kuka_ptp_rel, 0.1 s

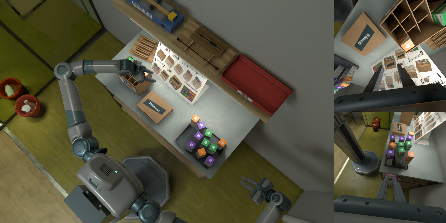R joints 89 78 -80 83 -56 96 -83, 524 -508 263, -2 57 -82, 100 4 0, 16. L joints 110 63 -109 111 90 -57 17, 651 318 239, 42 -27 -87, 53 85 0, 50. Torso joints 753. Base. Camera 275 -261 1723, 17 22 -96, 68 -74 -5

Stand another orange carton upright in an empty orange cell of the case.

R: PTP_REL {A1 -0.07, A2 0.03, A3 -0.03, A4 0.01, A5 0.00, A6 -0.08, A7 -0.07}
L: PTP_REL {A1 -0.28, A2 -2.29, A3 -0.01, A4 0.00, A5 1.10, A6 0.75, A7 -1.67}
L: GRIP(53.1)
